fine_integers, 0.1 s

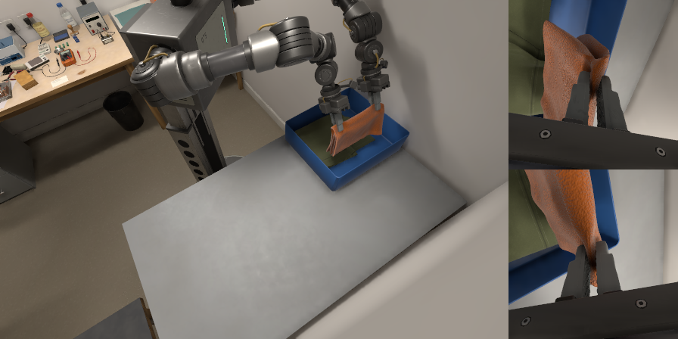R 585 -26 242, 40 -34 -85, 64 -56 53, 9. L 705 112 243, 39 -35 -85, 64 -56 52, 10. Camera 548 -710 996, -24 48 -85, 95 31 -9
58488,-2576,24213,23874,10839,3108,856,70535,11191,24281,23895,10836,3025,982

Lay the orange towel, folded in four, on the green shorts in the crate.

58655,-2737,23097,23869,10834,3104,420,70690,11073,23059,23891,10835,3023,594
